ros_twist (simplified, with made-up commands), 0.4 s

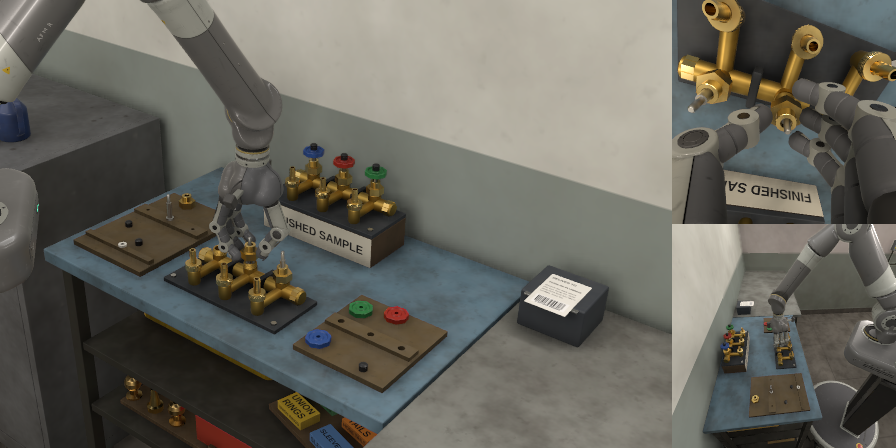R 527 146 90, -3 3 -100, -81 59 4, 26, tips 0 -24 175, 30 16 176, 0 26 179, -30 17 176. Base. Camera 324 -1283 917, 22 85 -48, 97 -24 2

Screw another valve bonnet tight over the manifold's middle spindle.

twist: {linear: {x: 0.000, y: 0.000, z: -0.029}, angular: {x: 0.00, y: 0.00, z: 0.00}}
gripper: {position: 0.012}
thumb: {thumb_x: 0.000, thumb_y: 0.000, thumb_z: 0.000}
index: {index_x: 0.000, index_y: 0.000, index_z: 0.000}
middle: {middle_x: 0.000, middle_y: 0.000, middle_z: 0.000}
ring: {ring_x: 0.000, ring_y: 0.000, ring_z: 0.000}
cmd_vel: {linear: {x: 0.000, y: 0.000}, angular: {z: 0.000}}
